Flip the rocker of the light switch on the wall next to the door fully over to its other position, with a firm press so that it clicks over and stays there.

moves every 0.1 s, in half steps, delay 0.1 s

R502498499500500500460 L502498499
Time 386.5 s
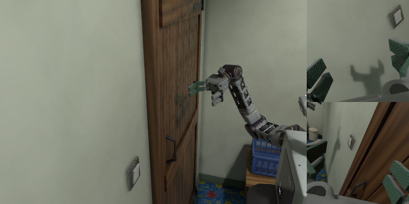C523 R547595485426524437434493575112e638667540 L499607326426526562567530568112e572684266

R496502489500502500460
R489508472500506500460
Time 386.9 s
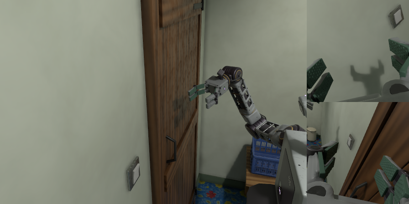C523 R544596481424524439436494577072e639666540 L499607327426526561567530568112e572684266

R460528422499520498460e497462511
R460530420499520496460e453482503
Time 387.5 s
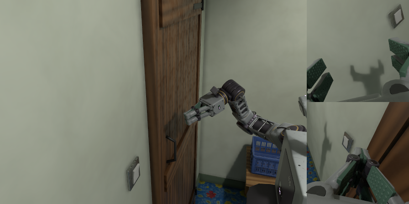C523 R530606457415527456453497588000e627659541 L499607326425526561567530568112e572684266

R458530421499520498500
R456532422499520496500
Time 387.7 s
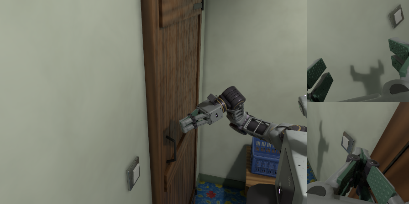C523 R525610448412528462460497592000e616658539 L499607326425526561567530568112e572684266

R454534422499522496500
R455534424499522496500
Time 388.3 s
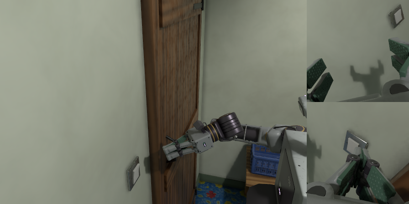C523 R508623423407533484483500598000e581655519 L499607326425526561567530568112e572684266

R454532460499516498500
R465522477499512498500e472496465
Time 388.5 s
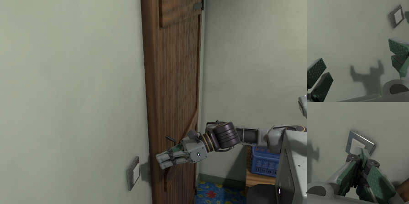C523 R502627418406533490489500599000e575655512 L499607326425526561567530568112e572684266

R479512492499506498500e488484487
Re496486501
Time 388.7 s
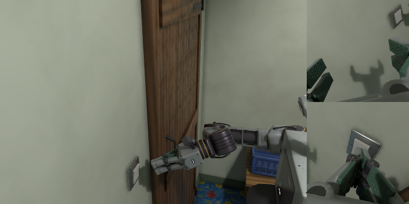C523 R498629416406534494493500600000e571655508 L499607326425526561567530568112e572684266

hold
R503498501500500500500
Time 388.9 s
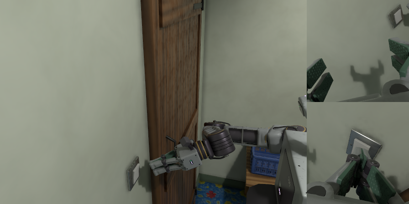C523 R498630416406534494493500600000e571653508 L499607326426526561567530568112e572684266

R502496499
R496502499
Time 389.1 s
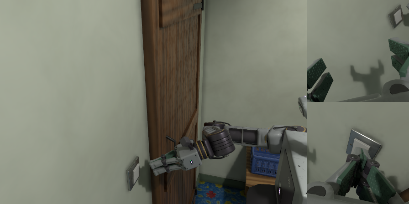C523 R498630416406534494493500600000e571653508 L499607326425526561567530568112e572684266

R477510499
R461518498
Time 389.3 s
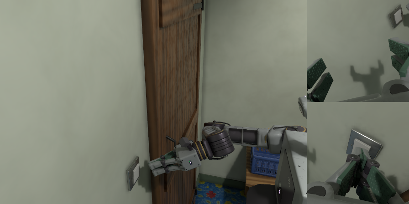C523 R496630415406534494493500600000e571653508 L499607326425526562567530568112e572684266

R457520497
R464516499
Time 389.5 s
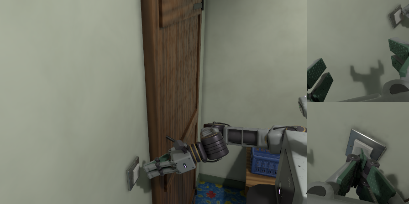C523 R491633415406534494494500600000e570654507 L499607326425526561567530568112e572684266

R473508502
R480504504
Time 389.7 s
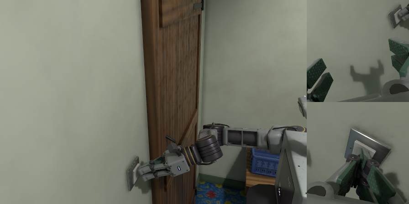C523 R487635415406534494493500600000e570655506 L499607326426526562567530568112e572684266

R487502504
hold
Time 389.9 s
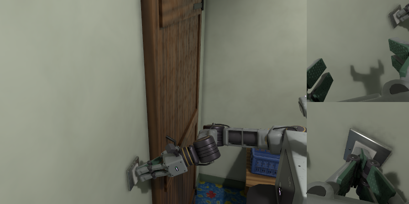C523 R486635415406534494493500600000e570655506 L500607326425526562567530568112e572684266

R493500504
R489500506
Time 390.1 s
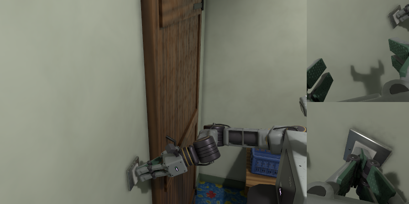C523 R486635415406534494493500600000e570655506 L500607326425526562567530568112e572684266

hold
R489500506
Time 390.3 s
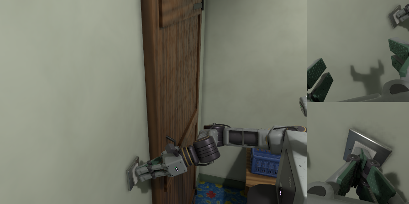C523 R486635415406534494493500600000e570655506 L500607326425526562567530568112e572684266

hold
hold
R514496504
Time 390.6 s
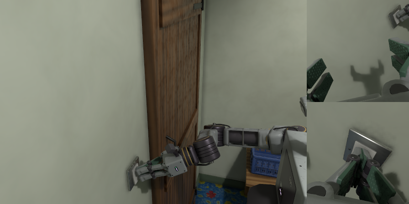C523 R486635415406533494493500600000e570655506 L500607326425526562567530568112e572684266

R532492509499500498540
R556486510499500498540
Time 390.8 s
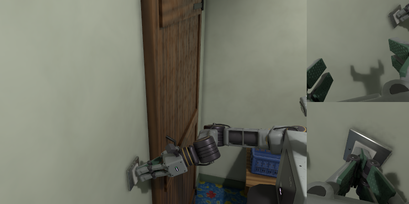C523 R486635415406534494493500600000e570655506 L499607326425526561567530568112e572684266

R578478509500500500540
R590476507500500500540e510482518
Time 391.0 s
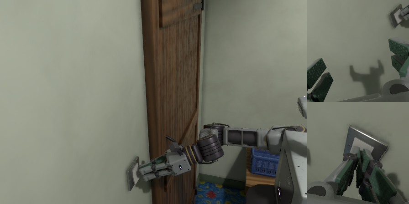C523 R491634416406534494493500600015e571655508 L498608326426526562567529568112e572684266

R590478507500502500540e510460526
R582480505500502500540e510448526
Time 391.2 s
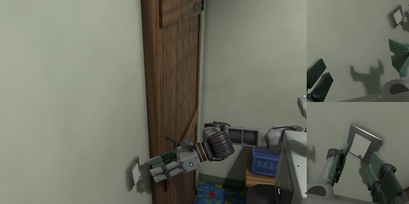C523 R500632417406534493493500600053e573654510 L499607326426526562567530568112e572684266

R573482506500500500540e512448525
R556486505500500500528e510458518
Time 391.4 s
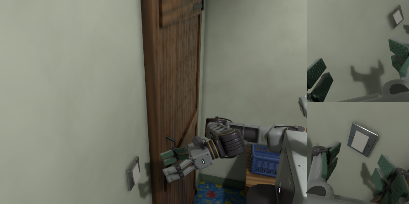C523 R509630417406534494494500600084e574648513 L500607326425526562567530568112e572684266

R539492504e504480507
R522492503e500496500
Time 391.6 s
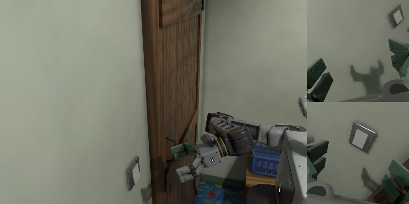C523 R516629418406534494493500600112e575644515 L499607326426526562567530568112e572684266

hold
hold
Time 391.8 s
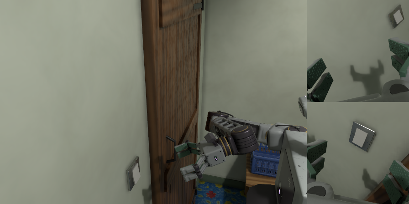C523 R518628418406534494494500600112e575643516 L499607326426526562567530568112e572684266

hold
hold
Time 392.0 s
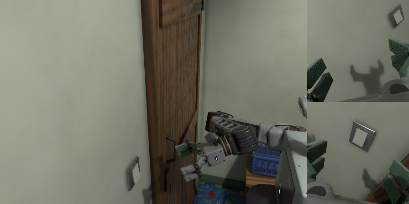C523 R518628418406534494494500600112e575643515 L499607326426526562567530568112e572684266

hold
R507494502
hold
R505496503
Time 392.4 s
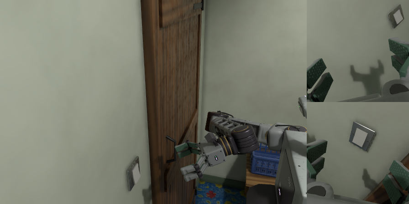C523 R518628418406534494494500600112e575643515 L499607326426526562567530568112e572684266

hold
hold
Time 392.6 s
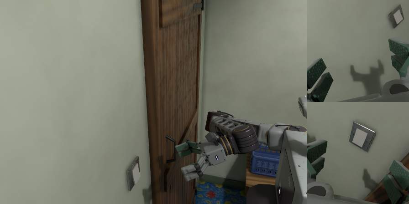C523 R518628418406534494494500600112e575643515 L499607326426526562567530568112e572684266

hold
hold
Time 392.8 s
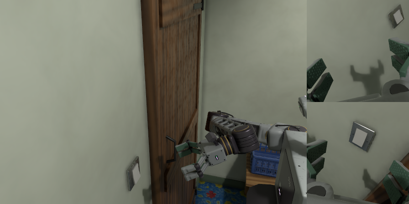C523 R518628418406534494494500600112e575643516 L499607326426526562567530568112e572684266

hold
hold
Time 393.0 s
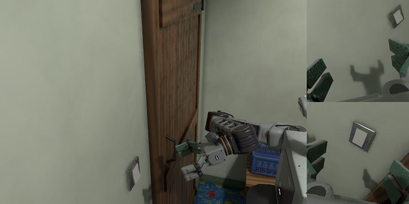C523 R518628418406534494494500600112e575643516 L499607326426526562567530568112e572684266

hold
hold
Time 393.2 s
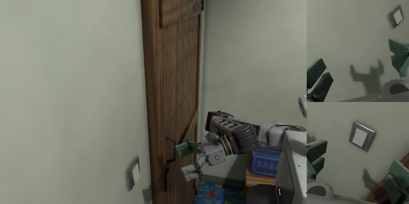C523 R518628418406534494494500600112e575643516 L499607326426526562567530568112e572684266

done
